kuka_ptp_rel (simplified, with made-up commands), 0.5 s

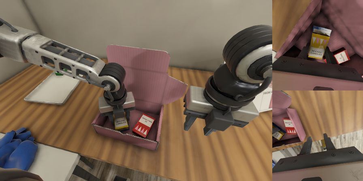R joints 123 35 -112 131 -71 72 -90, 295 -103 148, 0 -1 -100, -3 -100 1, 40. L joints 101 41 -116 126 -95 70 -67, 331 137 36, 1 0 -100, 47 -88 0, 49. Torso joints 334. Base. Head 14 45. Camera 119 20 430, 69 17 -71, 24 -97 0

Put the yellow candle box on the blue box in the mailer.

L: PTP_REL {A1 -0.52, A2 -0.13, A3 -0.09, A4 -0.59, A5 0.16, A6 -0.19, A7 -0.56}
L: GRIP(59.7)
